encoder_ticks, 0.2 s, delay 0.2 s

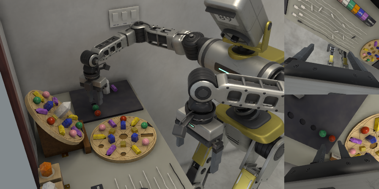R joints 67 82 -72 94 -93 86 -14, 393 -475 891, 0 1 -100, -42 91 1, 40. L joints 128 38 -109 83 -62 98 -137, 470 210 1130, 0 0 -100, 0 -100 0, 110. Torso joints 388. Base. Camera 931 624 1728, -49 -67 -56, -80 60 -3
2816,2980,1225,3116,989,3023,1894,40,3499,2478,806,2996,1346,3168,487,110,388,0,0,2048

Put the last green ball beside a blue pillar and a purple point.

2775,3008,1209,3063,999,2964,1816,40,3500,2478,805,2997,1346,3168,487,110,388,0,0,2048
